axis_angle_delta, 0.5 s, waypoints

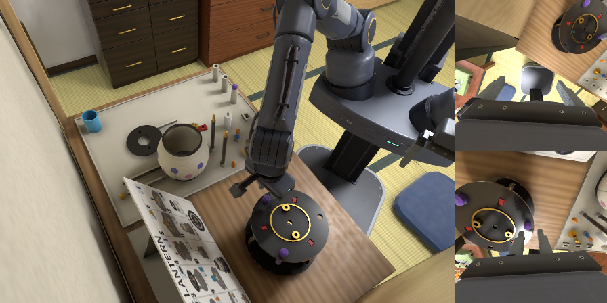R 550 -161 163, -20 5 -98, -24 -97 0, 27. L 430 118 339, 0 0 -100, 0 -100 0, 110. Base. Camera 954 -69 861, -51 -28 -81, -55 83 7

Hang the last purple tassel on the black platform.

right position: -15.0 -13.7 0.1; rotation: 0.08 -0.04 -1.00 0.6; gripper: 3.7
left position: 0.0 0.0 0.0; rotation: 0.16 -0.99 0.04 0.1
base: 0.0 0.0 0.0
